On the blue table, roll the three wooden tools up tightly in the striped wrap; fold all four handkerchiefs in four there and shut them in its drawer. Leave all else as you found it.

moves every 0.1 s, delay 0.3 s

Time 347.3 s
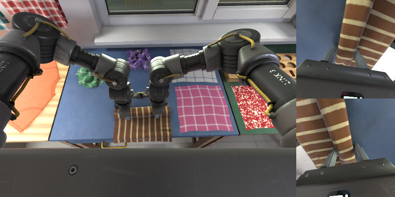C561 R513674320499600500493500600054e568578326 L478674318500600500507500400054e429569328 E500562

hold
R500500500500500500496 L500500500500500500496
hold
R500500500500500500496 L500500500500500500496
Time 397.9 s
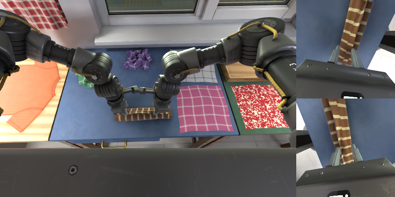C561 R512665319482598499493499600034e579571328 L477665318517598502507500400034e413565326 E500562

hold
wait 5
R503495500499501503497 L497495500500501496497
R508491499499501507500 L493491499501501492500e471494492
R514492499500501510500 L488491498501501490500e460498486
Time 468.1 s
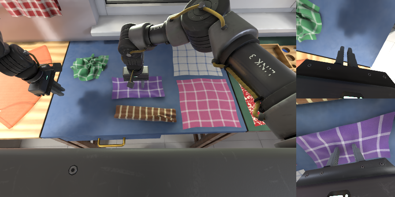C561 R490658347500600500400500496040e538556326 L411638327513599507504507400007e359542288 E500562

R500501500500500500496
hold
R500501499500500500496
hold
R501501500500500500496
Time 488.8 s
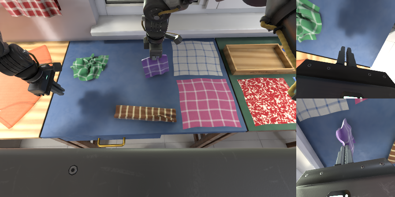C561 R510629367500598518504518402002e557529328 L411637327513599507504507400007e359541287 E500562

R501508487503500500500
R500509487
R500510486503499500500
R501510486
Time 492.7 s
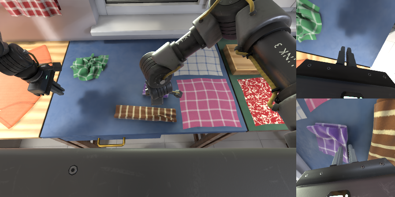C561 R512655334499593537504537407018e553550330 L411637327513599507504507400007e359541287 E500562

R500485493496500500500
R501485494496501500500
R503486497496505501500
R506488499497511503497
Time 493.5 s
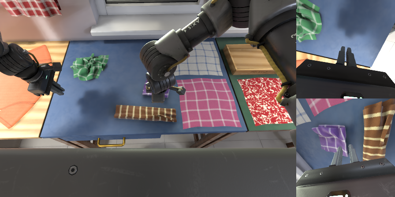C561 R513645330499595530497530405018e557541330 L411637327514599507504507400007e359541287 E500562

R512493501498520504500
R512494501497520505497
R512494502497520505500
R512495501498520505500
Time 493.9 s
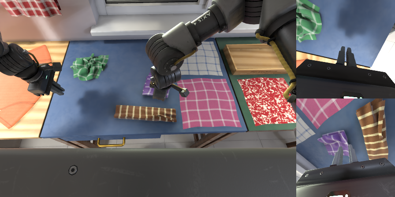C561 R517642330500596528471526408018e562539330 L411637327513599507504507400007e359541287 E500562

R511496501498520505500e512494499
R511496501498519505500e514496499
R511496502498520505500
R512496501497520505497
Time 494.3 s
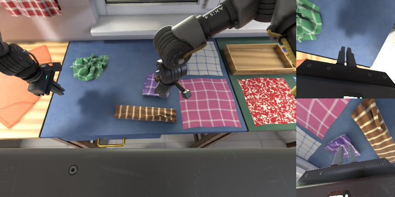C561 R522639331501597524445521419015e569538330 L411637327513599507504507400007e359541287 E500562

R511497501497520505500
R510498502498519505500
R510498502498519504500
R510498502498520504500
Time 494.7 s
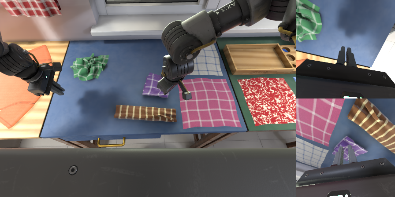C561 R527638332501598521423514437015e576537330 L411637327514599507504507400007e359541287 E500562

R509498502498520504500
R509499503499520504500
R509499503499520503500
R509499504499521502503
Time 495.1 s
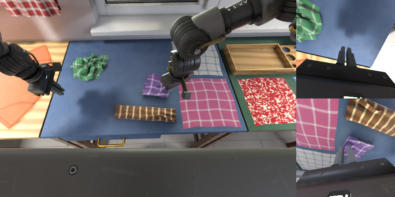C561 R531637332500598518409507460012e582538329 L411637327513599507504507400007e359541287 E500562

R508499504499520502500
R508499504500520503500e508497498
R509499504500520503496e509498498
R509499504499521503495e509500498
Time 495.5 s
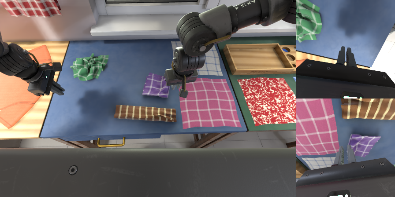C561 R534637333500599516401502487012e586539329 L411637327513599507504507400007e359541287 E500562

R508499505499520503500e509501498
R508500505499520503500
R508499505499520503500
R507500505499520503500
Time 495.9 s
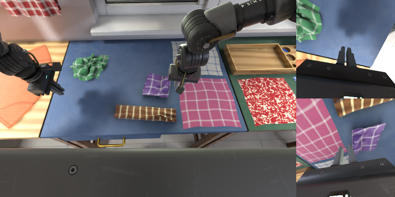C561 R537636335500599515401498515015e590538328 L411637327513599507504507400007e359541287 E500562

R507500505499520503500
R507500505499520503500
R508499505499521502500
R508499506499520502500
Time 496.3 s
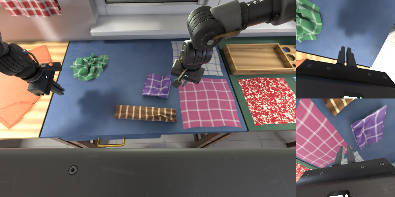C561 R540636337500599513409495542010e594539327 L411637327513599507504507400007e359541287 E500562

R507499506499520503500
R507500505500520503503
R507500505500520503503
R508500506499520503503
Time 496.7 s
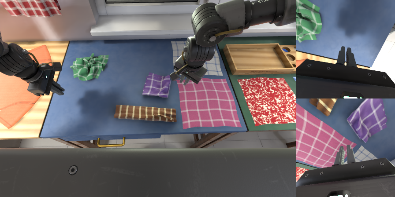C561 R543636339501599512425493566010e597540326 L411637327513599507504507400007e359541287 E500562

R507499506499520503495e508499497
R507499505499519502500
R504499503500512501500
hold
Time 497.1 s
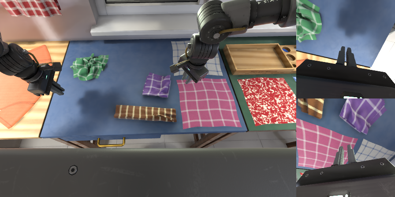C561 R546636342500599511446490584013e600542325 L411637327513599507504507400007e359541287 E500562

hold
hold
hold
L501500500
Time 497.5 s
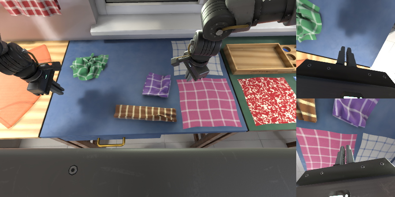C561 R548635343499599511462490592005e602541325 L411636327513599507504507400007e359541287 E500562

R500500500 L501500501 B500500502
R499500501 L502500501 B500500504
R497500501 L502500502 B500500507
R495500501500499500500 L503500502500501500500 B500500509
R495500501 L504500503 B500500511
R495500502500499500500 L505500504500502500500 B500500512
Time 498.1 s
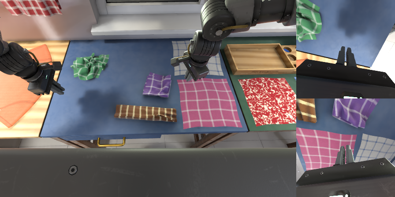C561 R548635343499599511462490592005e602541324 L412636327513599507504507400007e359541288 E500562

R496500502500499500500 L507500506500502500500 B500500514
R496500501 L509500508500502500500 B500500516
R496500501500499500500 L511500509500502500500 B500500518
R496499501500499500500 L512499509500503500500 B500500520
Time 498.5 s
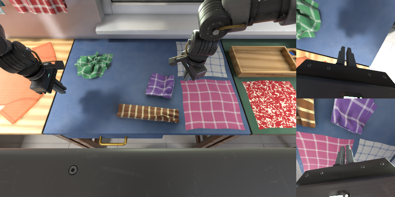C561 R546635344499599511461490591005e601541325 L413636329514599507502507400007e361541290 E500562

R496499501500499500500 L513499510500504500500e512495515 B500500521
R497500501500499500500 L515499511500504500500 B500500522
R498500501 L517500512500504500500 B500500523
R498501501 L518500512500504500500 B500500523
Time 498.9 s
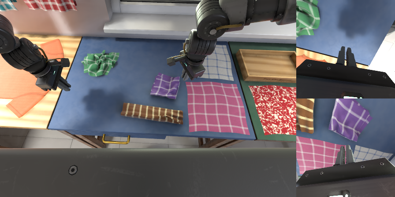C561 R544635344499599510459490591005e599541325 L418636332514599506499506400007e365541295 E500562

L519500513501504500500 B500500524
R498500500500499500500 L519500512501505500500 B500500525
R498499500 L519500512500505500500 B500500526
L520499513500505500500 B500500526
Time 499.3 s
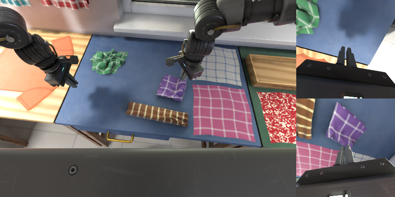C561 R543636345499599510459490590005e598542325 L424637337514599505493506400007e370540302 E500562

L522499513500505500500 B500500526
R500500500 L523500512500505500500 B500500525
L523500512500505500500e521498516 B500500524
L523500511500505500500e521497515 B500500524
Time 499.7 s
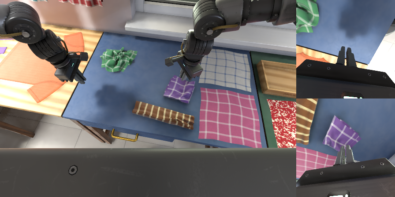C561 R542636345499599510458490590005e598542326 L432637342514599505486507401007e377540309 E500562

R501500500 L522499511500505500500e520498514 B500500524
L521500510500505500500e520500513 B500500523
R502500499 L521500509500505499500e520500512 B500500522
R502501499500501500500 L521501508500504500500 B500500520
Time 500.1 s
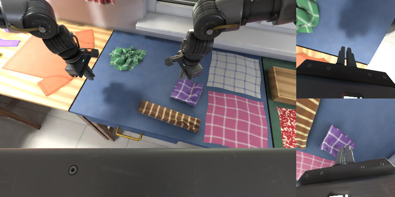C561 R542635345499599510458490590005e597541326 L441637347514599503480506402007e386539315 E500562

R503499499 L521499508501504500500 B500500519
R503500499 L520499508501504500500 B500500517
R504500499 L518499507500504500500 B500500515
R504500498500501500500 L516500506500504500500 B500500513
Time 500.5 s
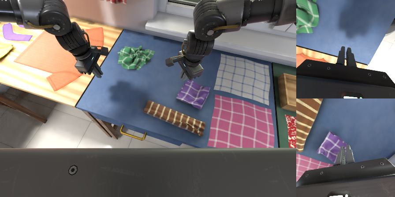C561 R543636345499599510458490590005e598542326 L450637350515599502473506404007e393540319 E500562

R504500498 L515500505500503500500 B500500512
R504500498500501500500 L514500505500503500500 B500500510
R504500499500501500500 L512499504 B500500508
R505500499 L510500503500502500500 B500500505
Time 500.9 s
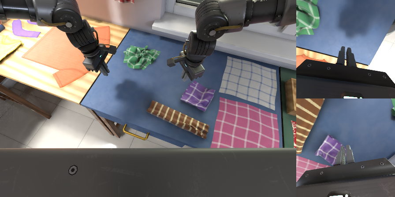C561 R544636344499599510459490591005e599542325 L457637353515599502468506405007e400540323 E500562

R505500498500501500500 L508500502 B500500503
R505499498500501500500 L507500501500502500500
R504499498 L505500501
R503500499500501500500 L503500501
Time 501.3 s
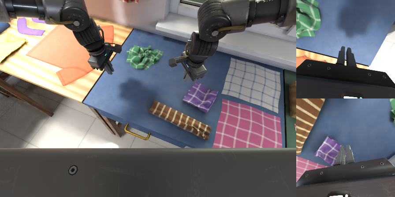C561 R546636344499599510460490591005e600542325 L461637355515599501465506406007e404540324 E500562

R503500499 L502500501
hold
hold
hold
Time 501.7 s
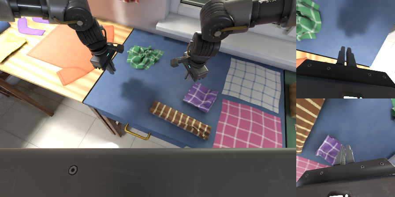C561 R548636343499599510461490592005e601542325 L463637355515599501464506407007e406541325 E500562

R490501505500504502500 L501502507500500499504
R479503511500509503504 L503504514500500499503
R470505516500513504504 L504506520500501498503
R466506519501514505497 L504507523500501498497
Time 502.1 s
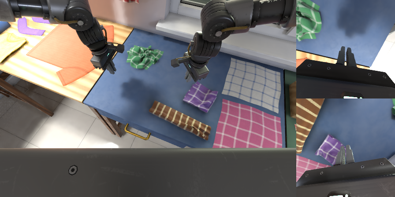C561 R548636343499599510462490592005e602542325 L463637355515599501464506407007e406541325 E500562

R464506520501515506497 L504507525500501497500
R462505520501516506500 L506507525
R463506520501516506500 L506507525500500498497
R463507521501516506497 L507508526500500497500
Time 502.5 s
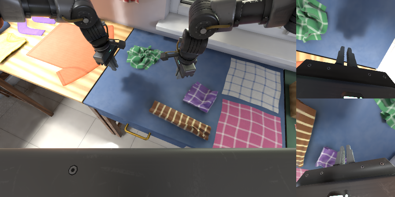C561 R536638350495599511479488597000e595545327 L465640363518598500463507407008e410543326 E500562

R467508520501515506500e472510505 L506509524
R470508519501514505500 L507509522501501498500
R475509518502513504500 L508509519501501498500
R477511518502512503500 L509510518
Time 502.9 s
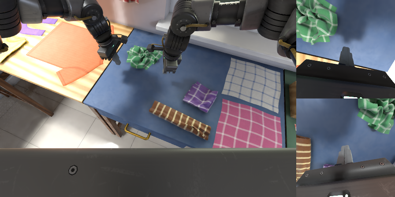C561 R521641358490599513502487599000e583550330 L467643374521598500463508407000e417547328 E500562

R480513519502512502500 L509511517500500498500
R481515519502512501500 L510512518
R483516519502511501500 L508513516500500498500
R485516518501509501500 L509512515
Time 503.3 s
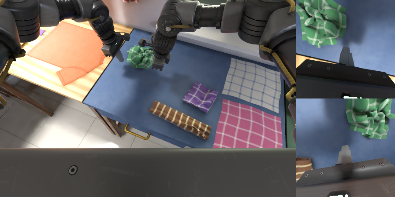C561 R512644365488598517520486597000e573554331 L470646381523597500462509408000e426552330 E500562

R488515516501507501500 L507512512
R489513514501505501500 L508511509501500499500
R491512511 L507510506
R491510510 L506509504
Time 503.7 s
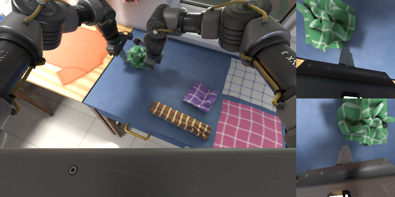C561 R505651373489598520534485593000e562560330 L474651387526597499463510408000e437558330 E500562

R493509507 L506509502
R496506505 L505507501
R499505503 L503505500
R499503501 L501503501
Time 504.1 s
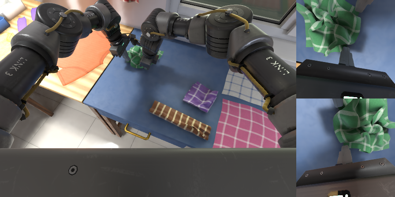C561 R501656377489597520537485592000e554564329 L476655390527596500463510408000e445564329 E500562

R500502500 L500502500
R500502500 L500502500
hold
hold
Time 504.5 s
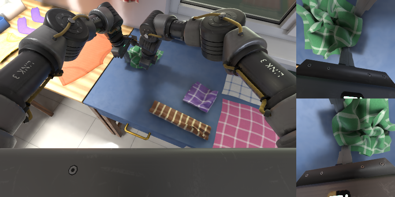C561 R500657378489597521537485592000e551566328 L477657390527596500463510408000e448567329 E500562

R502502495 L495503498500500501500
R505502490499500499500 L491502495
R507502486 L486502493
R507502485498500500500 L485502492500500501500
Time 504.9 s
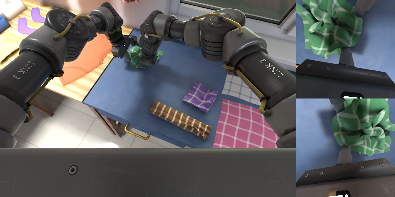C561 R500657378489597521537484592000e551566328 L477657390526596500463511408000e449567329 E500562

R508502483 L483502491
R508502482498500500500 L483502490500500502500
R508502481e514498502 L483502489
R506502482498500499500 L484502489501500502500
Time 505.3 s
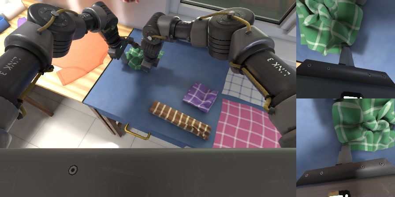C561 R503657373490598520537486592000e556566329 L473657388525597501463511408000e441564330 E500562

R505502482497500499500 L484502489
R504502482 L486502488500500501500
R504502482497500500500 L486502488499500502500
R504502481 L486502487
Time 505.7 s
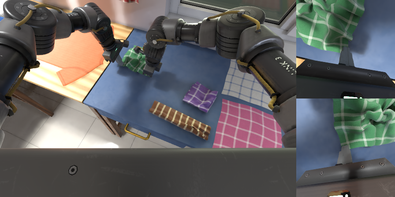C561 R505658366490598518537487592000e562565330 L466658384523597502463511408000e430562330 E500562

R503502481497500500500 L486502487499500502500
R503502481 L486502486499499502500
R501502481497500499500 L487502486499500502500
R500502481 L487502485499500502500e484492496
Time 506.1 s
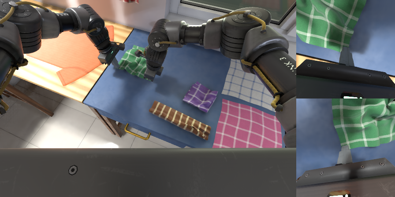C561 R507658359490598515537489592000e565566330 L461658379521598502462510408000e422560329 E500562

R498502481498500499500 L488502485499500502500e485493496
R497501482 L489502484499500502500
R495501481498500500500 L490502482499500502500
R494501481498500500500 L490502481
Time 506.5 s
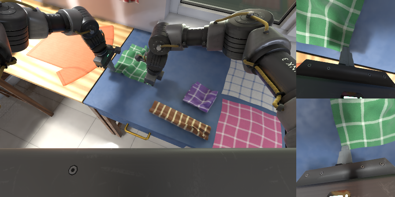C561 R507658352491599513537492593000e568567330 L456658374518598501463508408000e415558328 E500562

R494501480 L490502479499500502500
R492501479499500500500 L490502478
R492501477498500500500e492500500 L490502477499500502500
R491502477 L489502477
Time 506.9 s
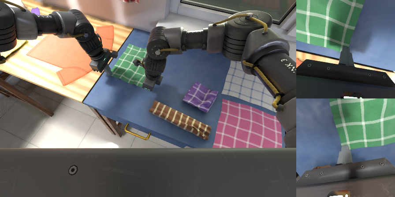C561 R505658345491599511537493593000e567567329 L452658367516599500463507407000e409556326 E500562

R491502477 L489502477500500501500
R492501477 L489502477500500501500
R492501478499500500500e488499499 L491502477499500502500
R492502480e487494500 L491502479
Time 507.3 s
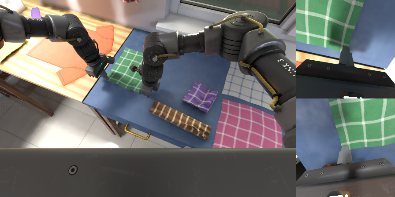C561 R502658336491599509537495593000e565568329 L449658359514599500463505407000e402555324 E500562

R493502482499500500500e487494500 L492502482
R494502484 L492502483499500501500
R495502487499500500500 L493502486
R497502490 L495502489
